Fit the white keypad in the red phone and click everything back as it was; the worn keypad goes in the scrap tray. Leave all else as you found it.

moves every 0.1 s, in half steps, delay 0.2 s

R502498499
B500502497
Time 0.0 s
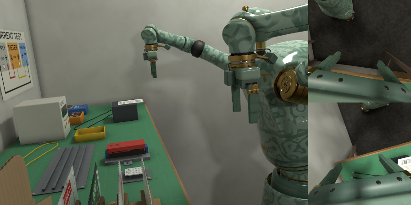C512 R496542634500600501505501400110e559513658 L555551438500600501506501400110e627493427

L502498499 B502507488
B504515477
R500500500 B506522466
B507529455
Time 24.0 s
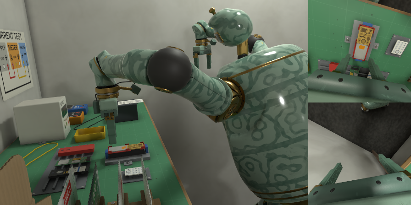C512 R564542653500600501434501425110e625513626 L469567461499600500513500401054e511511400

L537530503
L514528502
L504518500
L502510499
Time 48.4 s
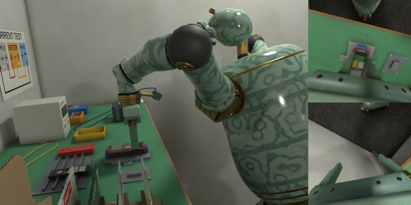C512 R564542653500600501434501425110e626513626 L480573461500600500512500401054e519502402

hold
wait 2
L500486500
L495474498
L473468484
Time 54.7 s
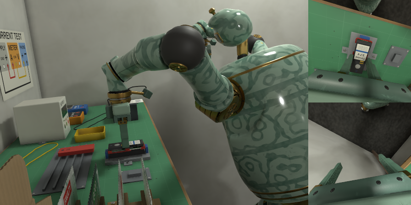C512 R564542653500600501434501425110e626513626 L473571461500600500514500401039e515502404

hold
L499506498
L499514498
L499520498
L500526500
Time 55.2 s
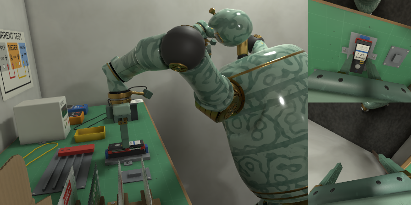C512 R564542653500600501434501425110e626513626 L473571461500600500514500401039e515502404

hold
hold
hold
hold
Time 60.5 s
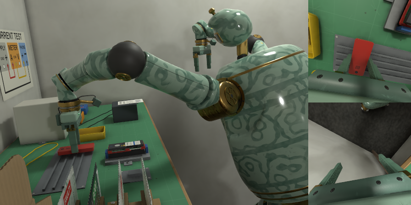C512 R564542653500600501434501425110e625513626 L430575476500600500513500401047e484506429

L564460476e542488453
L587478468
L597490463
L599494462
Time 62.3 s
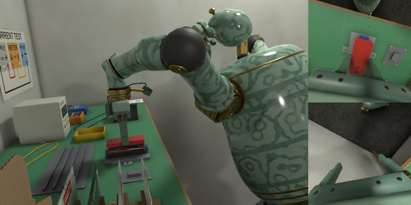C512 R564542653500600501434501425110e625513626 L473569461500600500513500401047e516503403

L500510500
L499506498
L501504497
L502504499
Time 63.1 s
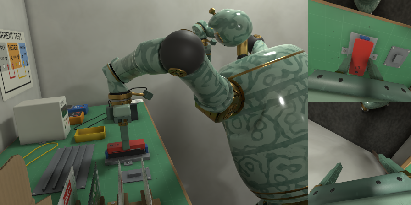C512 R564542653500600501434501425110e626513626 L473572461500600500513500401047e515504403

L502508499
L502514499
L502520499
L502526499
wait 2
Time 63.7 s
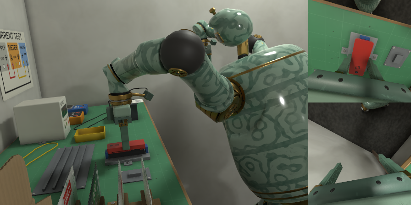C512 R564542653500600501434500425110e625513626 L473572461499600500513500401047e514504403

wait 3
L502520499
L502514499
L502506499
L502500499
L502498499
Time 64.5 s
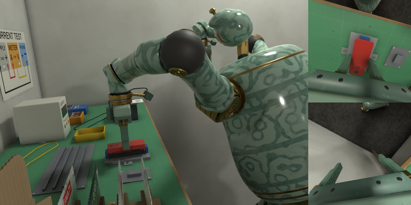C512 R564542653500600501434501425110e625513626 L473572461499600500513500401047e515504403

L502496499
L502494499
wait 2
L502494499501500497517
hold
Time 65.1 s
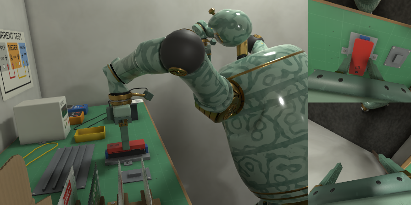C512 R564542653500600501434501425110e626513626 L473572461499600500513500401047e515504403

hold
hold
L500502500500500500500
Le497508497
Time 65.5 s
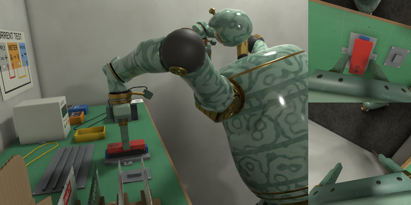C512 R564542653500600501434501425110e626513626 L473571461500600500513500401064e515503403

hold
hold
hold
L502488499
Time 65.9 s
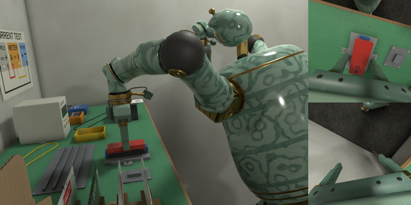C512 R564542653500600501434501425110e625513626 L473572461500600500513500401064e515505402

L499472498500502500505
L495450498
L488434499500500500516
L477432497e503474516
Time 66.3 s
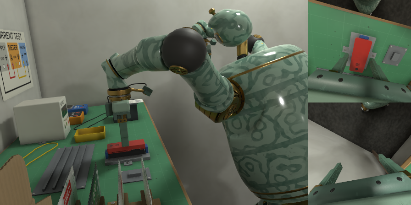C512 R564542653500600501434501425110e625513626 L472564461500600500512500401080e517502404

L470440496e494480516
L472458495
L483476497
L493488499
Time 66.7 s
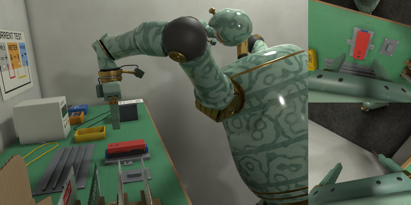C512 R564542653500600501434501425110e626513626 L466553460500600500512500401080e516497407

hold
hold
hold
hold
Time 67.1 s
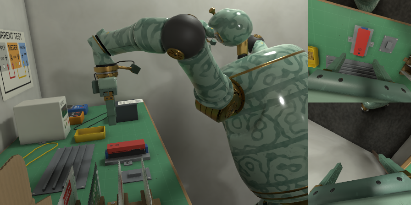C512 R564542653500600501434501425110e626513626 L466552460500600500512500401080e516496408

hold
hold
hold
hold
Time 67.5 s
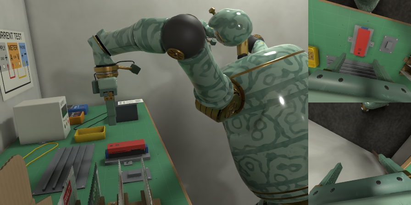C512 R564542653500600501434501425110e626513626 L466552460500600500512500401080e516496408

hold
hold
hold
hold
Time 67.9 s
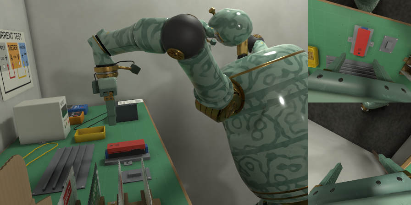C512 R564542653500600501434501425110e626513626 L466552460500600500512500401080e516496408

done
